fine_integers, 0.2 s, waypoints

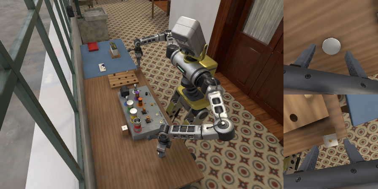R 199 -574 109, 0 0 -100, -19 -98 0, 59. L 397 327 46, 0 0 -100, -69 -72 0, 70. Base. Camera 697 768 1020, -27 -68 -69, -92 38 -2
19935,-57386,10894,31238,-2973,-26,5948,39687,32705,4573,29148,-11687,-27,7041,0,0,0

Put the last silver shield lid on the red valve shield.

19936,-57386,10894,31239,-2972,-26,5948,39623,32579,3373,29145,-11688,-27,7041,-5,-3,0
